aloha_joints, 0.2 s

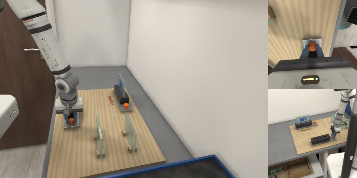R joints -5 29 132 32 23 57, 433 78 45, -3 20 -98, -99 -15 0, 25. Torso joints 558. Base. Camera 584 -634 576, 16 88 -45, 99 -14 8
[-0.085, 0.501, 2.308, 0.553, 0.402, 0.988, 0.22, 0.558, 0.000, 0.000, 0.000]

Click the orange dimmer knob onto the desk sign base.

[-0.088, 0.496, 2.305, 0.536, 0.408, 1.009, 0.00, 0.559, 0.000, 0.000, 0.000]
